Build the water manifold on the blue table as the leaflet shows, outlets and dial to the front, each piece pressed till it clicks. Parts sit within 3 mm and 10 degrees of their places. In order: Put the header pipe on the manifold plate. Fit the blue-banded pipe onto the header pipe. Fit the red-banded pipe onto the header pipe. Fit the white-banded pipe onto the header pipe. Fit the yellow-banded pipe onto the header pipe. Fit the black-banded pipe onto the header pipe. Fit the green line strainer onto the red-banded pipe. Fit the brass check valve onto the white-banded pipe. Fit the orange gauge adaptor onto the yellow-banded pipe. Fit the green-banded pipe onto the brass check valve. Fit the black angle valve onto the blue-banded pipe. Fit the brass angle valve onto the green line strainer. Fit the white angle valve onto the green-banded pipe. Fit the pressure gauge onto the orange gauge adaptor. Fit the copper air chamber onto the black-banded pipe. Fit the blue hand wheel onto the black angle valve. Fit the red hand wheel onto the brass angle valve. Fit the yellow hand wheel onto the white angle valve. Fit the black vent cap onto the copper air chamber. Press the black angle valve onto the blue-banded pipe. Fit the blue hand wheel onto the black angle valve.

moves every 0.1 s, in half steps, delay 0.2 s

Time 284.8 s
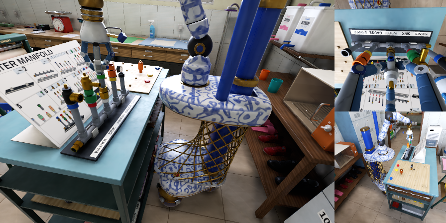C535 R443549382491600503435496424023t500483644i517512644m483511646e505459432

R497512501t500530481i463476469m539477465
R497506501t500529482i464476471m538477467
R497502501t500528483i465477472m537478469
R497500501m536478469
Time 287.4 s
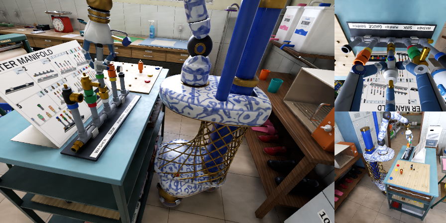C535 R443548383479598506436491423023t500482644i517512644m482511646e512456430

R497516501501502498500
R497516501499502496500
R497516501500500494500
R497516501500500494500
R497516501499500496500
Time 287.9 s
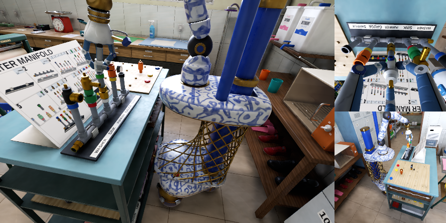C535 R443548383480598505436491424023t500482644i517512644m482511646e511457430

R497516501499500496500
R497516501498500493500
R497516501498500493500
R497516501500500494500
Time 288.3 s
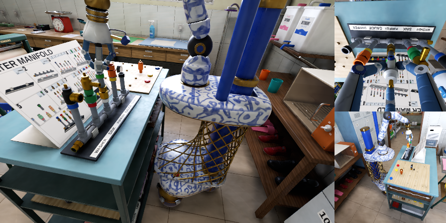C535 R443548383483598505436493424023t500482644i517512644m482511645e510457430

R498516499500500494500
hold
hold
hold
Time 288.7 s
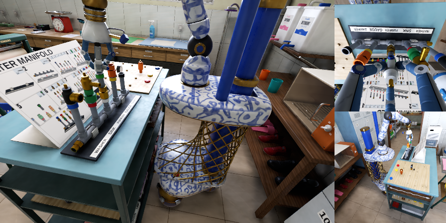C535 R443548383486599504436494424023t500482644i517512644m482510645e508458431

R497512501499500496500
R497508501500500494500
R497506501500500494500
R500504500500500494500
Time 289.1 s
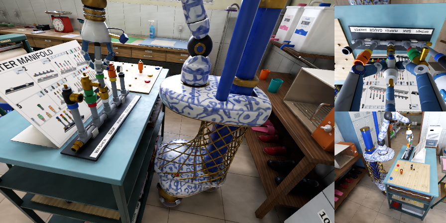C535 R443548383487599504436495424023t500482644i517512644m483510645e508458431

R500500500
R500498500499500497500
R502498501
Ri466479474m533480474
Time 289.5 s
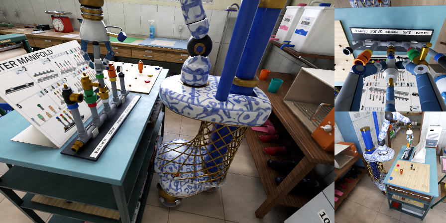C535 R443547383491599504435497424023t500482645i518512645m483510645e506459431

hold
hold
R500498500498500493500e484506509
R498498499498500489500
R497500501496500488500
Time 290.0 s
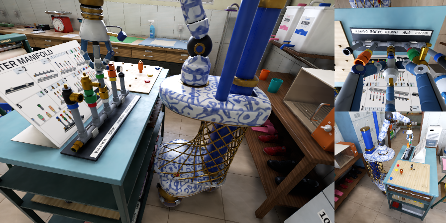C535 R443547383491600503435497424023t500482645i518512645m483510645e506458432

R499500502496500488500
R500498500497500490500
hold
R500498500
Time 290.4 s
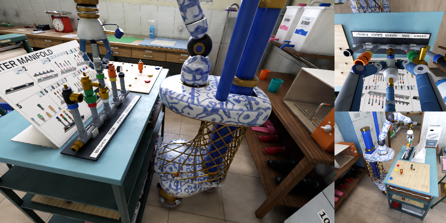C535 R443547383499600501435500424023t500482645i518512645m483510645e502461433

hold
hold
R500502500t500535475i459475461m540477462
R500504500t500536473i458474458m542476459
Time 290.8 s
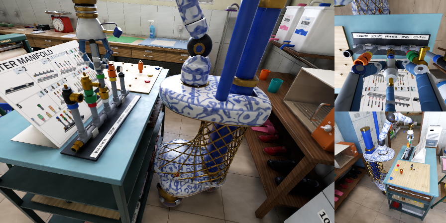C535 R443547383501600501435501424023t500482645i518512645m483510645e501461434

R500506500t500537473i457474457m542476458
R500508500
R502510501
R500510500
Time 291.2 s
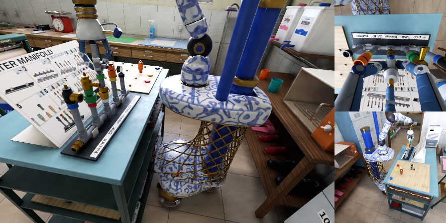C535 R443548383501600500435501424023t500482644i517512645m483510645e500461434

R500510500
hold
hold
R500508500500510500500
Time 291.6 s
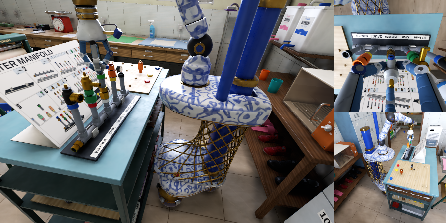C535 R443548383501600500435501424023t500483644i517512645m483510645e500461434

R500508500500520500500
R500510500502524501500
R500510500502524501500
R500510500500524500500
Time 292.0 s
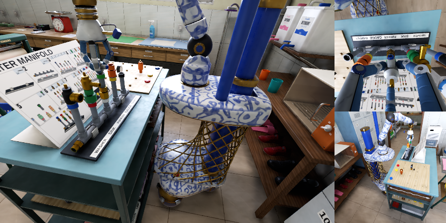C535 R443548383502600500429501430023t500483644i518511645m484511645e500461433

R500510500500524500500t500535475i456476457m540473459
R500510500500524500500
R500510500500524500500
hold
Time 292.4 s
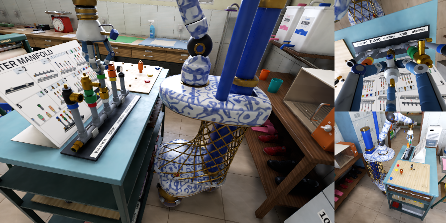C535 R443548383502600500418502443023t500483644i520510645m485512645e501461432

R498510499501506503500i454478457m538471460
hold
R500510500500502500500
hold
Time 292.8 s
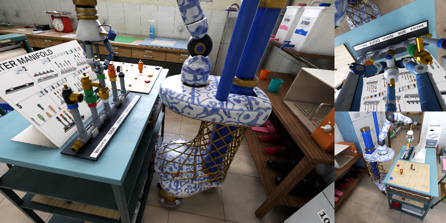C535 R443548383501600500413501450023t500483644i520510645m485512645e501461432

hold
R500510500501490503500
R500510500502480505500
R500510500502476507500t501535475i455477456m540472459
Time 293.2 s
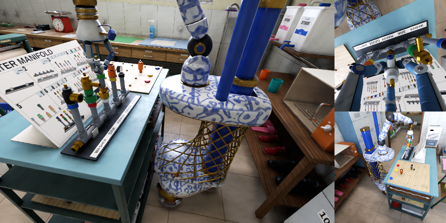C535 R443548383502600500414501450023t500483644i519511645m484511645e501461432

R498510499502474507500
R497510501502474507500t501535475i457475458m542474457
R497508501502474505500
R500508500502474505500t501535475i462472460m546477455
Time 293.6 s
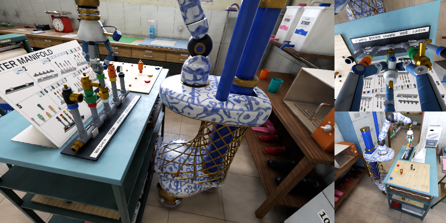C535 R443548383497600501424498435023t500483644i514514644m480508646e503460432

R498508499502476507500
Ri466470462m549480454
hold
Rt500534476i468468463m550482454
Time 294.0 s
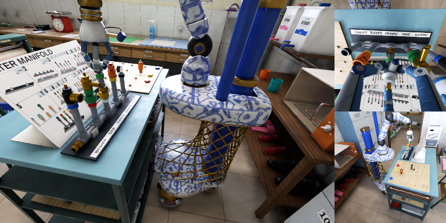C535 R443549383493600501437497422023t500483643i509517642m477505646e504459432

hold
R497508501500496500500
R499508502498490499500i468467463m551483454
R499508502499484497500
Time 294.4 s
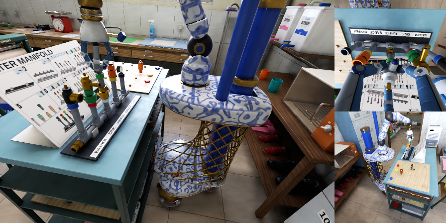C535 R443549383493600501437497422023t500483643i510516643m477505646e505459433

R497508501499480496500i469466463m551484453
R497508501498480495500
R499508502496480494500t499534476i469464463
R500508500498478495500e486508516
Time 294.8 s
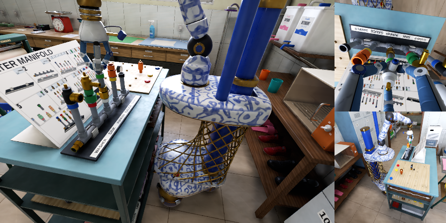C535 R443549383496600499447497415023t500483644i510516643m477506646e503460434

R500508500498478495500t499534476i470464463m552485453
R499508502497480497500
R499508502497486497500t499534476i470463463m552486452
Rt499534476m552486452
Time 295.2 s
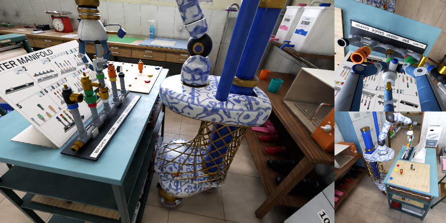C535 R443548383500600496459497409023t500483644i511516643m477506646e501461436

Rt498534476
Rt498534476i469463462
Rt498534476
Rt498534476i466464461m550483452
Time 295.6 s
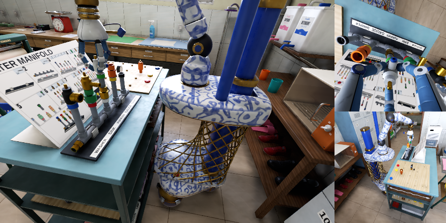C535 R443548383501600495463496407023t500483644i514514644m480508646e500461437

Rt498534476i463466459m547481453
Rt498534476i458470459m543479456
Rt498534476i454474459m538476458
Rt498534476i453476459m536475460
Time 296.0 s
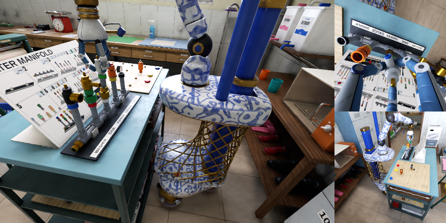C535 R443548383502600495462496407023t500483644i524506644m490515644e500462437

Rt499534476
R501508498501500503500t499534476i452477459m535474460
R498508499501508503500
R498508499501514503500t499534476i451479459m534472460
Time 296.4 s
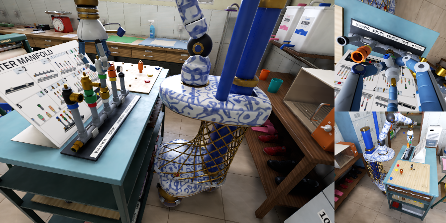C535 R443548383502600496462497407024t500483644i525506644m491515644e500462437

R498508499501518503500
R496508499503518503500i449481459m532471461
R496508499503518503500i448482458m531470461
R496508501501518503500
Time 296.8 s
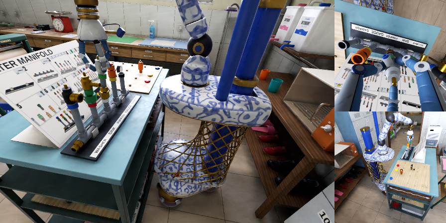C535 R443548383501600497452498412024t500483643i526504644m493516643e500461436

R496508501501520503500i447485458m530468461
R496508501501520503500
R496508501503520503500i447486457m529466460
R496508501503518503500
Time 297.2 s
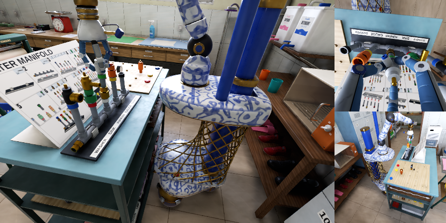C535 R442548384501600498441499419024t500483643i526504644m493516643e501461435

Rt501534476i446487457m529465460
hold
Rt501534476i445488456m529464459
Rt502534476i445488456m529463459
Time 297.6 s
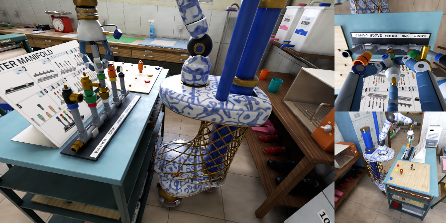C535 R442549384500600500434500425024t500483644i525505644m492516644e501461434

Rt502534476
R498506499499502502500t502534476i447485456m532465458
Rt502534476m537468456
Rt502534477i459476460m544473454
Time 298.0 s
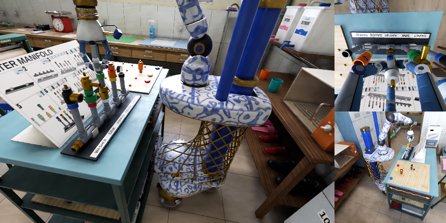C535 R442549384500600499434499425023t500483644i517513644m482509645e501461434

R496504501t502528481i467467462m545491462
Rt502522485i472460460m529506486
Rt502522484i472459458m530508486
Rt501518488i473464465m525505489
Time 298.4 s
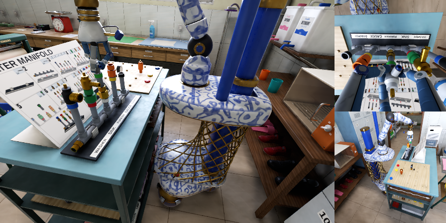C535 R443549383500600499434499425018t500493639i502525641m490484633e501461434

Rt500508494i489487492m508500495
R491500501t500500499i500501500m501500498
Rt500499499i500501500m501501498
Ri500501499m500501498
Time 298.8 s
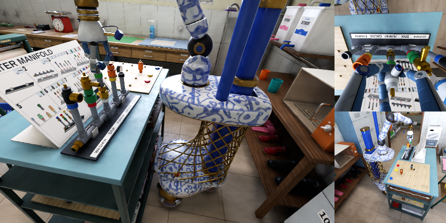C535 R443549383500600499434499425020t500491640i503525641m488484636e501461434

R493500502t500500499i500501499m500502498
Rt500495501i506500501m494506502
Rt500482504i517499504m487515508
Rt500476504i522496504m484523510
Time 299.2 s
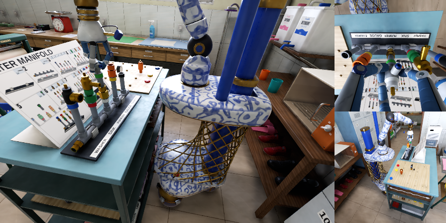C535 R442549383499600499434499425024t500488640i505527642m486485634e501461434

Rt500481504i516498503m485529510
R500500500t500493502i510495501m488524506
Rt500500501i505495501m497512502
Ri504495501m501502500
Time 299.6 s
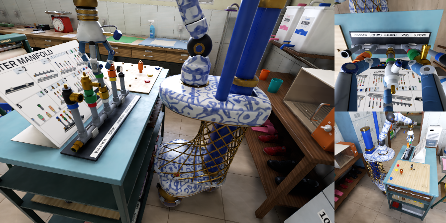C535 R442549384499600499434499425052t500464646i525523646m470512646e501461434

Rm503498500
Ri501499500
hold
Rm501500500
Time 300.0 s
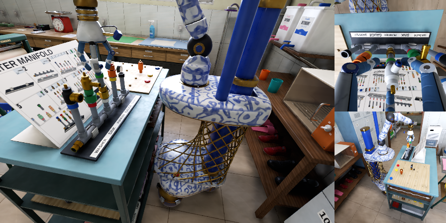C535 R442549384499600499434499425054t500465646i530518647m469518647e501461434

Rt500500501
R498498499500508494500
R494498500501516485500
R494498500502518482500
R494498500502518482500
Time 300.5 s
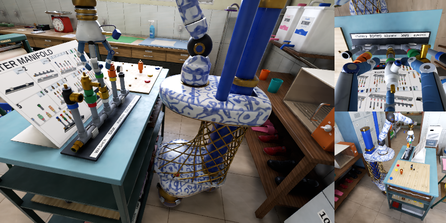C535 R441549383502600499431501428054t500465647i530518647m470517647e500461434

R494496498502518484500
R494498500502516484500
R497500501502510490500
R500500500
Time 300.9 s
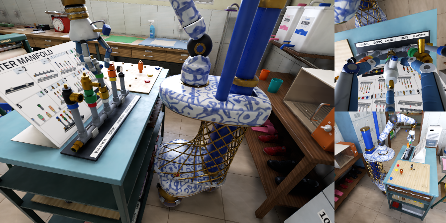C535 R440548383515599500422512438054t500465647i530518647m470517647e493466433

hold
hold
Rt500504500i498498500m503498500
Rt500506500i496497500m505497500
Rt500506500i496497500
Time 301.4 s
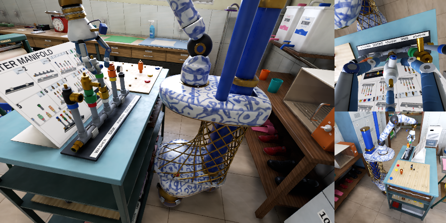C535 R440548383518598500421515441054t500465647i530518647m470517647e491467433

Rt500506500i496498500m505497500
Rt500506500i496498500m505497500
Rt500506500i496498500m505497500
Rt500506500i496498500m505497500
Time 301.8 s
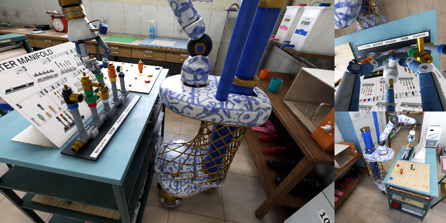C535 R440548383518598500421515441042t500472647i526515647m475515647e491467433

Rt500506500i496498500m505497500
Rt500506500i496497500m505497500
Rt500501499i496497500m501500499
Rt500503499i499499500m502498499
